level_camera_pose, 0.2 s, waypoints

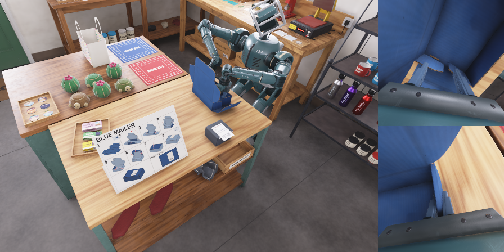R 121 1019 1398, -52 79 -32, -53 0 85, 9. L 246 974 1201, -5 100 -3, 71 6 70, 62. Base. Camera 1054, 3 72 69, 100 -4 0
R530755599448579468447500585009 L562744550495600497571506570062 B500500500

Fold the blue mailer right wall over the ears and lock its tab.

R530761599449580468446500584008 L562747550497600498571503571063
